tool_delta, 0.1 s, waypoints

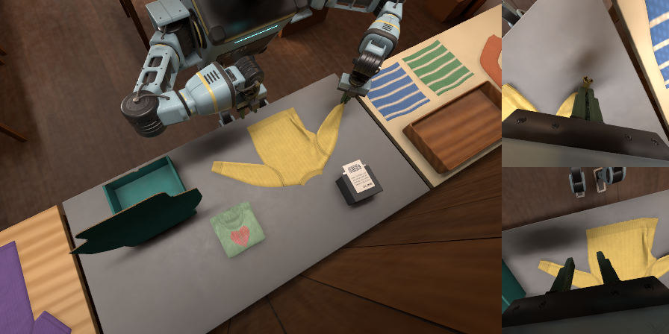R 11 786 495, 1 100 1, 87 -1 50, 42. L 415 873 615, 0 100 -1, 95 0 -32, 3. Base. Camera 956, 2 94 34, 100 -2 0

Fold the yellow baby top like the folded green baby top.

R499541513499500501495 L500499499500500499497 B500499500
